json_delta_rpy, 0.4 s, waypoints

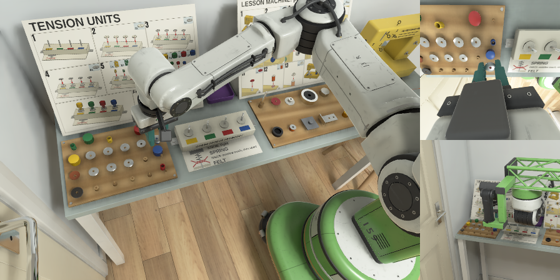R 661 -363 83, 0 0 -100, -97 -23 0, 24. Base. Camera 722 42 704, -26 -49 -83, -95 30 12

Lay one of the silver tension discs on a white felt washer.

{"arm": {"position": {"x": -76.6, "y": -25.9, "z": 4.4}, "rotation": {"roll": 0.1, "pitch": 0.2, "yaw": -8.1}, "grip": 0.20}, "base": {"forward": -0.2, "left": -0.1, "turn_left": 0.0}}
